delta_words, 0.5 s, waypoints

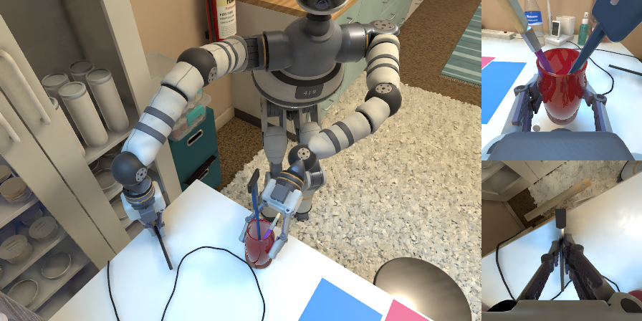R -235 702 416, 1 100 0, 90 0 43, 8. L 22 661 350, -49 37 -79, -85 0 52, 65. Camera 734, -2 74 68, 100 3 0

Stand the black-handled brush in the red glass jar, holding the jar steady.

R right 54 up 74 near 19 tipnear 1 cw 28 tipright 17 close 1 L right 0 close 9
